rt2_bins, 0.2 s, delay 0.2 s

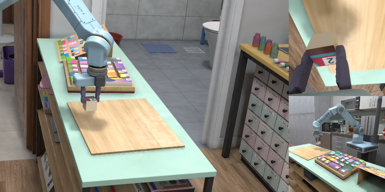R 615 -140 104, 0 -1 -100, 93 36 0, 38. Base. Camera 678 -1659 763, 6 92 -39, 99 -3 10

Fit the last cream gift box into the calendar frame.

0 122 172 128 128 130 174 139 128 128 128
